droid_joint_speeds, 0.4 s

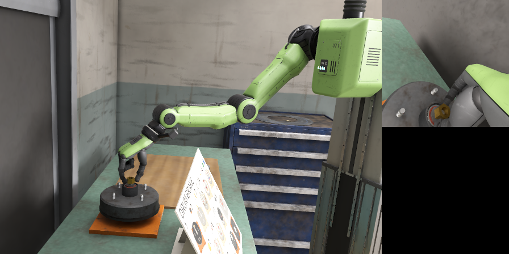R joints 41 2 52 -54 0, 708 -183 964, 3 -2 -100, 100 -3 3, 13, tips 15 27 124, 15 67 126, 7 45 63, -10 43 56. Torso joints 868. Base. Camera 1046 830 1380, -46 -86 -22, -89 45 6

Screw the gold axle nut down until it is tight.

[-0.06, -0.03, 0.12, -0.06, -0.03, 0.85, 0.000, -0.003, 0.000, 0.000, 0.000, 0.000, 0.000, -0.006, 0.019, 0.000, -0.004, 0.018, 0.000, 0.000, 0.000, 0.000]
